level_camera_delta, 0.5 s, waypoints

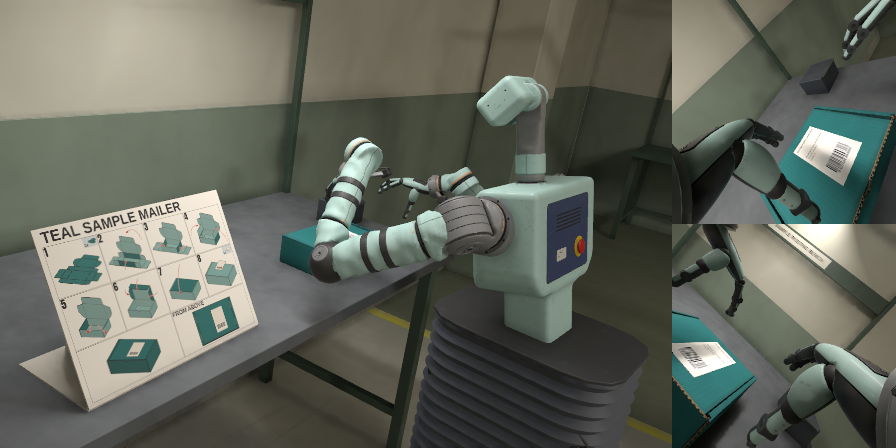R 233 498 1723, -52 84 14, -76 -53 38, 81, tips 13 -11 103, 18 89 104, 3 90 105. L 81 493 1593, 6 99 10, 53 5 -85, 81, tips 12 10 103, 17 -89 104, 4 -89 106. Base. Camera 1441, 4 32 95, 99 -14 0

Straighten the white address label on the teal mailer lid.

done
